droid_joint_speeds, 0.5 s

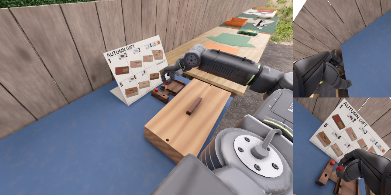R joints 92 100 -88 112 84 -54 11, 439 -467 136, 4 1 -100, 100 5 4, 11, tips 13 30 103, 19 52 105, 5 53 104, -9 35 47, -18 35 43. L joints 93 127 -72 140 82 -75 38, 282 457 192, 0 0 -100, -92 -40 0, 44, tips 13 -11 105, 17 -67 105, 3 -68 105, -11 -68 102, -24 -70 92. Torso joints 629. Base. Head -40 43. Camera 114 -54 505, 56 -47 -68, -64 -76 0

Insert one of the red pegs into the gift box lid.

[0.16, 0.23, 0.05, -0.18, 0.27, -0.20, -0.44, 1.00, 0.000, 0.000, 0.000, 0.000, 0.000, 0.000, 0.000, 0.000, 0.000, 0.000, 0.000, 0.000, 0.000, 0.000, 0.000, 0.00, 0.00, 0.00, 0.00, 0.00, 0.00, 0.00, 0.45, 0.000, 0.000, 0.000, 0.000, 0.000, 0.000, 0.000, 0.000, 0.000, 0.000, 0.000, 0.000, 0.000, 0.000, 0.000, -0.001, 0.000, 0.000, 0.000, 0.00, 0.00]
